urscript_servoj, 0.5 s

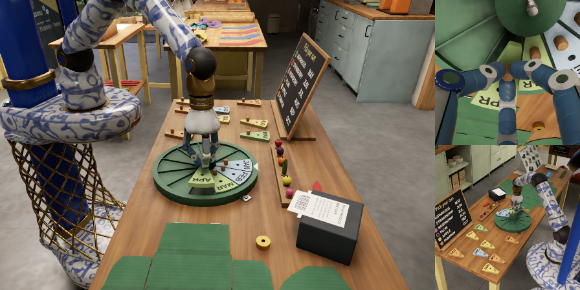R joints 13 43 -11 83 3 51 -24, 577 -211 78, 3 -11 -99, 100 4 3, 7, tips 0 -11 146, 10 6 146, -10 6 146. Torso joints 504. Base. Camera 824 -860 527, -26 83 -50, 95 30 0
servoj([0.2290, 0.7568, -0.1835, 1.4405, 0.0505, 0.8831, -0.4236])
rq_move(243)
set_thumb([0.000, -0.011, 0.146])
set_index([0.010, 0.006, 0.146])
set_middle([-0.010, 0.006, 0.146])
set_torso([0.504])
set_base([0.000, 0.000, 0.0000])

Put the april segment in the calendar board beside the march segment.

servoj([0.2289, 0.7714, -0.1806, 1.4558, 0.0514, 0.8465, -0.4233])
rq_move(255)
set_thumb([0.000, 0.003, 0.138])
set_index([-0.008, -0.004, 0.134])
set_middle([0.008, -0.004, 0.134])
set_base([0.000, 0.000, 0.0001])
